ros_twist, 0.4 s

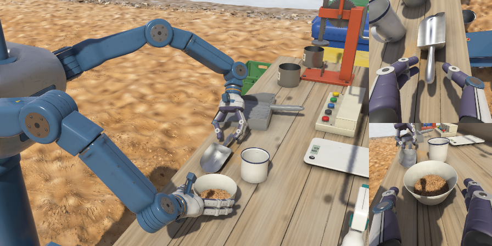R 672 73 56, 11 90 -42, 99 -12 0, 126, tips 0 -75 146, 12 74 147, -12 74 147. L 595 430 43, 16 -67 -73, -98 -1 -21, 47, tips 0 33 146, 12 -32 147, -12 -32 147. Camera 1032 -728 768, -41 78 -48, 89 45 -3

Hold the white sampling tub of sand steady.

right_twist: {linear: {x: 0.012, y: 0.081, z: -0.040}, angular: {x: 0.00, y: 0.00, z: 0.00}}
right_gripper: {position: 0.126}
right_thumb: {thumb_x: 0.000, thumb_y: 0.000, thumb_z: 0.000}
right_index: {index_x: 0.000, index_y: 0.000, index_z: 0.000}
right_middle: {middle_x: 0.000, middle_y: 0.000, middle_z: 0.000}
left_twist: {linear: {x: 0.007, y: -0.026, z: -0.027}, angular: {x: 0.00, y: 0.00, z: 0.00}}
left_gripper: {position: 0.031}
left_thumb: {thumb_x: 0.000, thumb_y: -0.014, thumb_z: 0.000}
left_index: {index_x: 0.000, index_y: 0.017, index_z: 0.000}
left_middle: {middle_x: 0.000, middle_y: 0.017, middle_z: 0.000}
